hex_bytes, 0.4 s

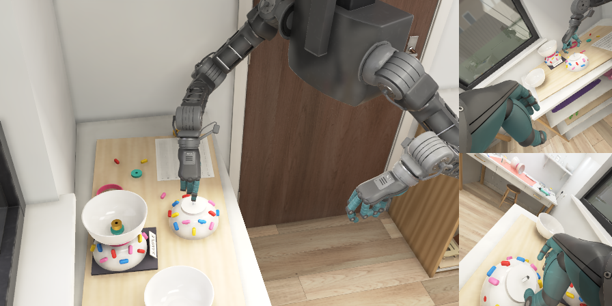R -63 1038 1092, 0 100 3, 4 3 -100, 40, tips 15 9 115, 15 85 116, 6 43 74, -10 40 66. L 373 871 853, 0 100 0, 98 0 21, 40, tips 15 -19 125, 23 -74 125, 6 -74 125, -10 -40 66. Base. Camera 1183, 3 63 78, 100 -4 0

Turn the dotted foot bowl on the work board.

8278208577C87F97B996880080080080080080080080080080080080080080080080080080095D800800800800800800800800800800800800800800800
